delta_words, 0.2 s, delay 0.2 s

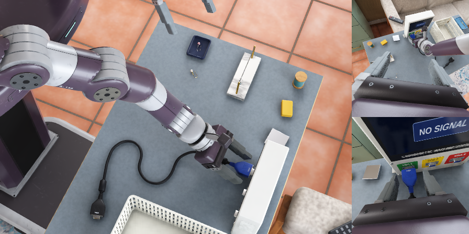R 181 1298 504, 72 61 -32, -40 -1 -92, 60. L 49 1007 744, 40 71 -58, -82 0 -57, 94. Base. Camera 1341, 1 90 44, 100 -2 0

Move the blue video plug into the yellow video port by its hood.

R right 8 down 6 near 3 tipaway 0 L right 0 tipaway 0
